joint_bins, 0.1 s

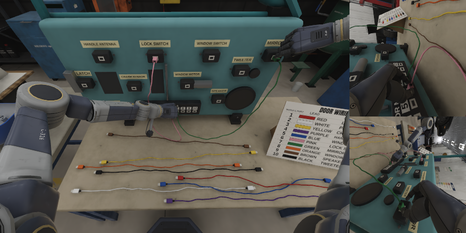R joints 44 93 -32 30 90 -99 -120, 644 -413 464, 69 5 -72, -9 100 -2, 11, tips 15 29 124, 15 66 126, 6 43 74, -10 41 66, -21 39 59. L joints 19 88 -128 67 18 3 26, 648 21 133, 69 -2 -72, 2 100 0, 3, tips 17 -35 124, 16 -61 126, 7 -45 63, -10 -43 56, -22 -42 51. Torso joints 592. Base. Head 0 48. Camera 111 -1 712, 67 0 -74, 0 -100 0

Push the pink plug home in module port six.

128 128 128 128 128 128 128 29 128 128 128 128 128 128 128 128 128 128 128 128 128 128 128 127 128 127 126 128 129 128 0 128 128 128 128 128 128 128 128 128 128 128 128 128 128 128 128 128 128 128 128 128
